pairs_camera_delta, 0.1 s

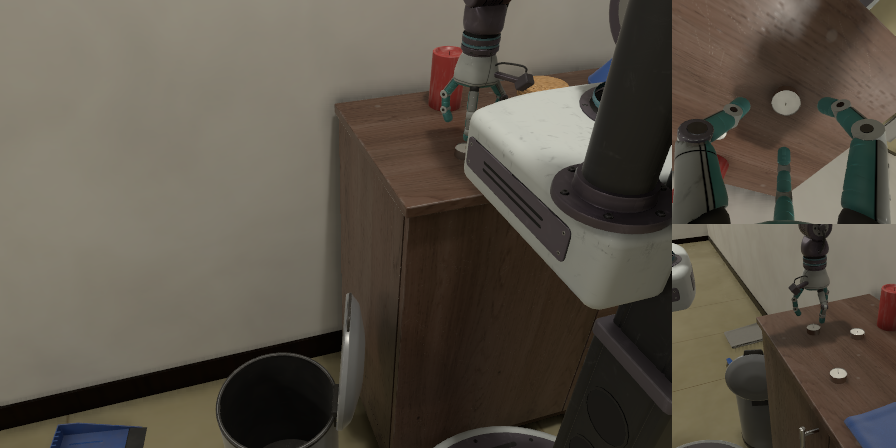R 233 -176 971, 2 81 59, -96 18 -21, 72, tips 0 -43 123, 37 21 123, -37 21 124. Camera 1297, -2 -81 -59

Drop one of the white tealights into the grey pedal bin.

position x=+0 y=+20 z=+11 rotation rx=+0.0 ry=+0.0 rz=+0.0 grip=-8 thumb thumb_x=+0 thumb_y=+5 thumb_z=+0 index index_x=-3 index_y=-2 index_z=+0 middle middle_x=+4 middle_y=-2 middle_z=+0
